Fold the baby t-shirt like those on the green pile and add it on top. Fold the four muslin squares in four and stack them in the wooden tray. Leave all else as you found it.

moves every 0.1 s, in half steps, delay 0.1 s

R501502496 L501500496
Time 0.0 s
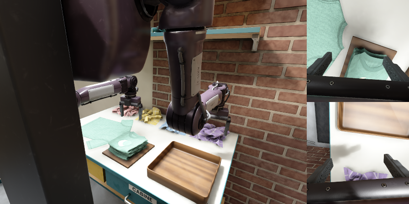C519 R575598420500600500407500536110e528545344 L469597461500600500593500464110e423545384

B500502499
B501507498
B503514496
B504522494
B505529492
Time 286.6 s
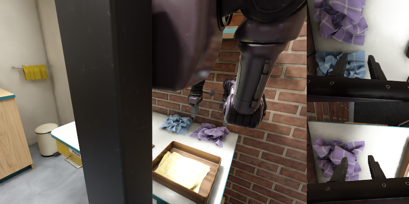C519 R601596442505600507458509410042e570543350 L566597469505600507443509418043e501497445

R499546498e504530519 L500548498e472544516
R500542498e504530519 L502542499e471540518
R500540498e504532519 L502540499e471540518
R500542498e502532519 L502542499e469542518
R500536498e502532519 L502536499e469538519
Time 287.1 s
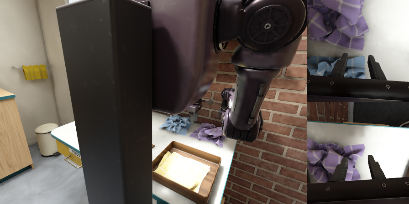C519 R601609442505600507458509410042e571555350 L565609469505600507443509418043e501510445

R499522498e502524519 L502522499e468526521
R499506498
hold
hold
hold
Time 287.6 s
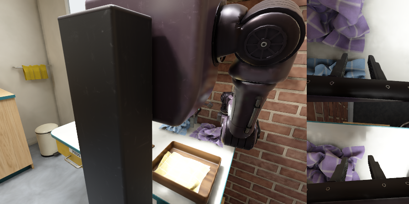C519 R601613442505600507458509410042e570561350 L566613469505600507443509418043e500515445

hold
Le470510514
Le462524512
Le459534509
Le460538505
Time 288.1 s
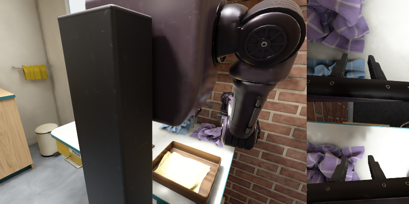C519 R601613442505600507458509410042e570562350 L566613469505600507443509418043e499518445

Le462536504
Le463536502
Le467536499
Le466536496
Le466536496
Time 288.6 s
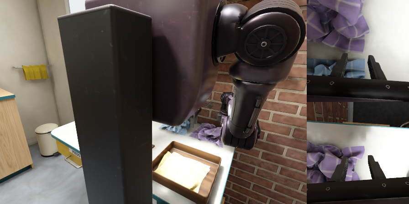C519 R601613442505600507458509410042e570561350 L566613469505600507443509418043e497527442

Le466536494
Le469536491
Le470536489
Le472534489
Le472534487
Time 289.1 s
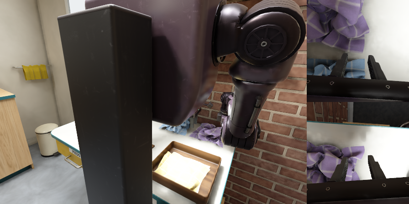C519 R601613442505600507458509410042e570561350 L566613469505600507443509418043e496538435

Le475532486
Le475534482
Le476534480
Le476532480
Le478530479
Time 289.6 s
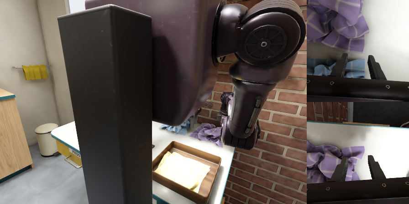C519 R601613442505600507458509410042e570561350 L566613469505600507443509418043e495545429

Le478530479
Le478528479
L502504499e480524481
R501508502 L503512503500500502500e484508498
R502520509497500503500 L504520507497500503500
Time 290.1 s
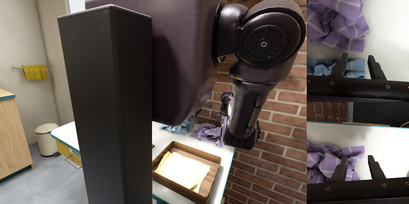C519 R601613442505600507458509410042e571561351 L566614469505600506443508418043e495552420

R505530513495500505500 L509530514495500503500
R505538515493498504500 L510540517493498504500
R504540511493498504500 L507542512493498504500
R503540507495498505500 L507542506495500505500
R501542502497500503500 L504542501497500503500
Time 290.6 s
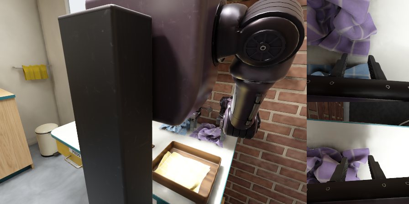C519 R602622446501600501458502409042e574557357 L567623473501600501443501418043e499545425

R500542500 L502542500
R499536498 L502538500
R499528498 L502528499
R499516498 L500516498
L500506498500500500497
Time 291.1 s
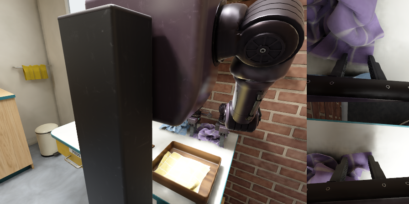C519 R603632447500600500458500409042e577553362 L568632474500600500443500418043e505540426

L500502498
hold
L501502496500500500496
hold
L500502498500500500503
hold
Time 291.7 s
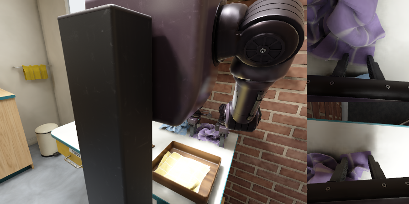C519 R603632447500600500458500409042e577553362 L568632474500600500443500418039e506539426

hold
hold
hold
R497500495 L499500496
L497500495
hold
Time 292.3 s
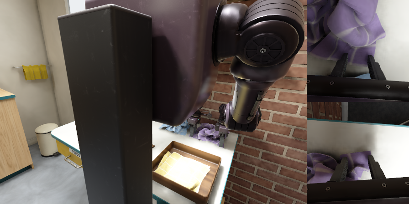C519 R603632447500600500458500409042e577553362 L568632474500600500443500418042e505539426

hold
hold
R499502496 L500502498
R497504495 L500504498
R497506495 L500506498
R497510495 L500508498
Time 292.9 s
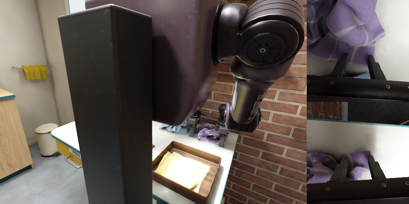C519 R602632447501600501458501409042e577553361 L567632474500600500443500418042e505540426

hold
R497510495500498502497 L500510498
R499510496500498502495 L500510498500500500495
hold
R497510495
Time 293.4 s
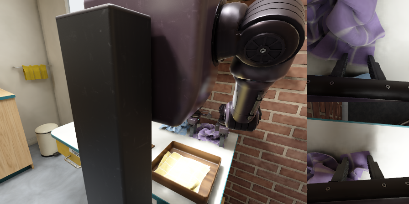C519 R603632447500600501459501409038e577553362 L567632474500600500443500418042e506539426

hold
hold
hold
R497508495500500502496 L501510496500500500496
hold
